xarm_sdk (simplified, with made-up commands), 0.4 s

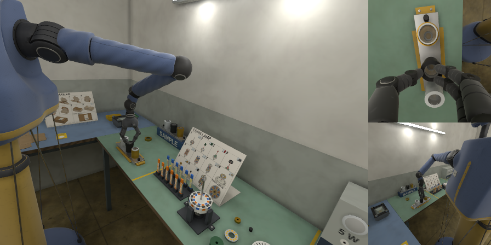R 379 -502 105, 0 0 -100, -43 90 0, 26, tips 0 -27 176, 15 21 176, -15 21 176. Base. Camera -833 -721 730, 93 -12 -36, -9 -99 10
arm.set_servo_cartesian([378.7, -502.5, 104.8, 180.0, 0.1, -154.8])
arm.set_gripper_position(143)
arm.move_thumb(0.0, -26.8, 176.3)
arm.move_index(15.2, 21.3, 175.8)
arm.move_middle(-15.2, 21.3, 175.8)
base.move(0.0, 0.0, 0.0)

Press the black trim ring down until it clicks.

arm.set_servo_cartesian([377.7, -503.5, 88.1, 180.3, -0.2, -154.7])
arm.set_gripper_position(200)
arm.move_thumb(0.0, -26.9, 176.3)
arm.move_index(15.2, 31.0, 180.1)
arm.move_middle(-15.2, 31.8, 180.2)
